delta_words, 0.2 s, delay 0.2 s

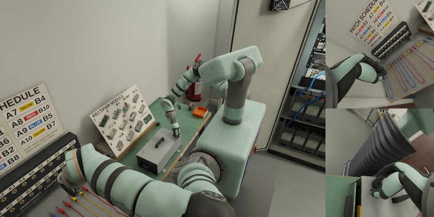R 47 874 980, 0 100 0, 32 0 -95, 35, tips 13 16 104, 20 64 106, 5 63 105. L -272 532 358, 0 100 0, 93 0 -38, 0, tips 13 -35 104, 20 -41 105, 5 -41 105. Base. Camera 995, -2 57 82, 100 4 0

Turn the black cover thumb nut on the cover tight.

R left 3 up 1 near 1 ccw 52 open 1t500500500m500499500 L left 2 near 1 tipaway 0t500496499i499502499m501502500
